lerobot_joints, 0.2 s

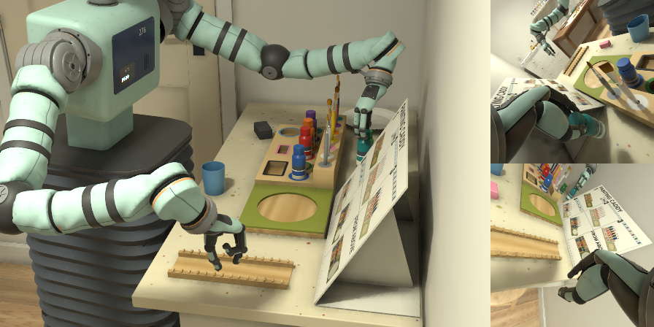R joints 15 57 -1 100 106 -87 -12, 453 -360 121, 0 0 -100, 63 77 0, 12, tips 13 22 104, 13 56 106, 5 36 62. L joints 61 22 -1 52 108 -133 -34, 582 189 155, 0 1 -100, 14 99 1, 20, tips 13 -20 104, 18 -53 105, 3 -54 105. Torso joints 269. Base. Camera 843 -1239 780, -33 84 -44, 94 35 -3
{"right_j1.pos": 15.3, "right_j2.pos": 56.6, "right_j3.pos": -0.9, "right_j4.pos": 100.4, "right_j5.pos": 106.0, "right_j6.pos": -87.5, "right_j7.pos": -11.8, "right_grip.pos": 14, "right_thumb_x.pos": 12.8, "right_thumb_y.pos": 22.3, "right_thumb_z.pos": 104.5, "right_index_x.pos": 12.6, "right_index_y.pos": 56.5, "right_index_z.pos": 105.7, "right_middle_x.pos": 5.3, "right_middle_y.pos": 36.4, "right_middle_z.pos": 62.4, "left_j1.pos": 60.9, "left_j2.pos": 21.8, "left_j3.pos": -1.2, "left_j4.pos": 51.8, "left_j5.pos": 108.4, "left_j6.pos": -132.8, "left_j7.pos": -33.9, "left_grip.pos": 25, "left_thumb_x.pos": 12.8, "left_thumb_y.pos": -20.3, "left_thumb_z.pos": 104.3, "left_index_x.pos": 18.3, "left_index_y.pos": -52.8, "left_index_z.pos": 105.3, "left_middle_x.pos": 3.3, "left_middle_y.pos": -53.8, "left_middle_z.pos": 104.9, "t1.pos": 268.6, "forward.pos": 0.0, "left.pos": 0.0, "turn_left.pos": 0.0}

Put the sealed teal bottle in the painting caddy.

{"right_j1.pos": 15.3, "right_j2.pos": 56.6, "right_j3.pos": -0.9, "right_j4.pos": 100.4, "right_j5.pos": 106.0, "right_j6.pos": -87.5, "right_j7.pos": -11.7, "right_grip.pos": 14, "right_thumb_x.pos": 12.9, "right_thumb_y.pos": 22.4, "right_thumb_z.pos": 104.5, "right_index_x.pos": 12.4, "right_index_y.pos": 56.4, "right_index_z.pos": 105.6, "right_middle_x.pos": 5.3, "right_middle_y.pos": 36.5, "right_middle_z.pos": 62.6, "left_j1.pos": 63.0, "left_j2.pos": 24.9, "left_j3.pos": -2.4, "left_j4.pos": 58.0, "left_j5.pos": 115.6, "left_j6.pos": -136.4, "left_j7.pos": -20.3, "left_grip.pos": 7, "left_thumb_x.pos": 13.8, "left_thumb_y.pos": -31.8, "left_thumb_z.pos": 102.3, "left_index_x.pos": 17.4, "left_index_y.pos": -44.3, "left_index_z.pos": 103.3, "left_middle_x.pos": 3.4, "left_middle_y.pos": -50.4, "left_middle_z.pos": 103.9, "t1.pos": 268.1, "forward.pos": 0.0, "left.pos": -0.1, "turn_left.pos": 0.0}
